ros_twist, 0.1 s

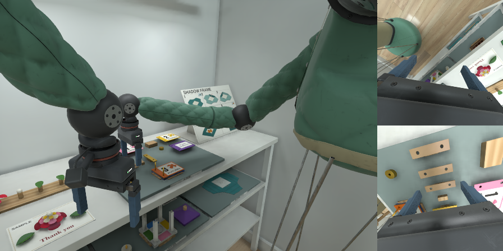R 725 82 53, 0 0 -100, 99 -16 0, 97. L 432 374 136, 0 -1 -100, 93 36 0, 110. Base. Camera 93 570 442, 56 -77 -31, -80 -60 3

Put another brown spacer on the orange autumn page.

right_twist: {linear: {x: 0.001, y: -0.001, z: -0.043}, angular: {x: 0.00, y: 0.00, z: 0.00}}
right_gripper: {position: 0.097}
left_twist: {linear: {x: 0.000, y: 0.000, z: 0.000}, angular: {x: 0.00, y: 0.00, z: 0.00}}
left_gripper: {position: 0.110}
cmd_vel: {linear: {x: 0.000, y: 0.000}, angular: {z: 0.00}}
